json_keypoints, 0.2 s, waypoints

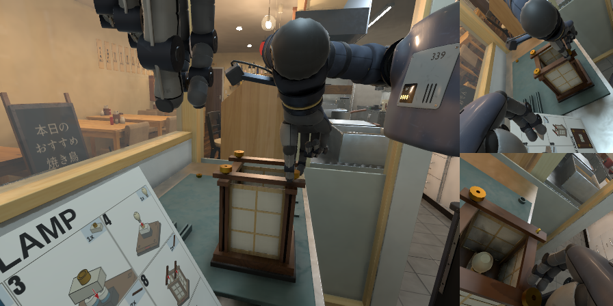R 382 84 240, -1 0 -100, -41 -91 0, 30, tips 15 24 125, 24 69 125, 6 70 125, -10 41 66, -21 39 59. L 521 370 384, 0 0 -100, 0 100 0, 20, tips 15 -29 124, 24 -65 125, 6 -64 125, -10 -40 66, -21 -39 60. Base. Camera 482 520 380, 4 -97 -24, -100 -5 2
{"right": {"points": [382.3, 84.2, 360.4, 391.8, 107.3, 240.4, 371.3, 61.2, 240.4], "thumb": [15.3, 23.9, 124.5], "index": [23.6, 69.1, 125.0], "middle": [5.9, 69.5, 125.2], "ring": [-9.8, 40.6, 65.6], "little": [-21.5, 39.2, 59.4]}, "left": {"points": [521.4, 369.8, 503.6, 521.3, 389.7, 383.5, 521.2, 349.5, 383.6], "thumb": [14.8, -29.2, 124.1], "index": [23.6, -64.6, 125.2], "middle": [6.5, -64.2, 125.1], "ring": [-9.8, -40.3, 66.1], "little": [-21.4, -39.1, 59.6]}, "base": [0.0, 0.0, 0.000]}

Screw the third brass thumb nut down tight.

{"right": {"points": [381.9, 84.3, 360.4, 390.1, 104.1, 240.4, 372.5, 64.8, 240.5], "thumb": [15.3, 29.9, 124.5], "index": [23.6, 65.1, 125.0], "middle": [5.9, 64.5, 125.2], "ring": [-9.7, 40.6, 65.4], "little": [-21.3, 39.0, 59.5]}, "left": {"points": [521.0, 369.7, 503.8, 521.0, 389.8, 383.8, 520.9, 349.3, 383.8], "thumb": [14.7, -29.1, 124.5], "index": [23.3, -64.5, 125.7], "middle": [6.5, -64.1, 125.1], "ring": [-9.9, -40.2, 65.3], "little": [-20.8, -39.2, 59.1]}, "base": [-0.1, 0.0, 0.000]}
